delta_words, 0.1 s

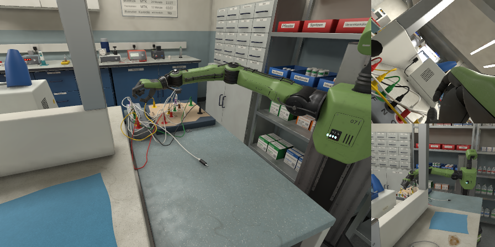R -228 297 839, -65 74 -18, -59 -64 -49, 6, tips 18 32 106, 18 62 108, 6 43 74, -10 40 66. Base. Camera 411, 0 45 89, 100 -1 0

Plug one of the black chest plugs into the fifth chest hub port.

R right 18 up 6 near 26 tipnear 5 ccw 7 tipright 3 open 1t500500500i500500500m500500500r500500500 B500500500
